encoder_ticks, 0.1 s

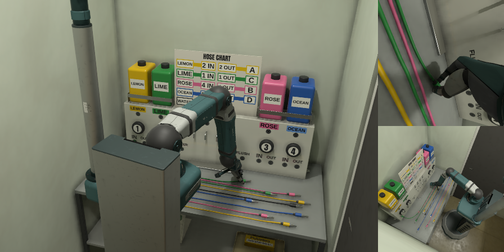R joints 7 78 89 -32 -42, 656 -88 15, 21 -44 -88, 90 43 0, 4, tips 15 31 125, 16 57 125, 7 43 71. Torso joints 820. Base. Camera -812 -525 1072, 80 40 -45, 45 -89 1
2131,2931,3055,1686,1566,4,15,31,125,16,57,125,7,43,71,820,0,0,2048

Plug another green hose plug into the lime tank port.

2121,2951,3047,1639,1494,0,17,44,121,18,47,122,7,43,69,820,0,0,2048
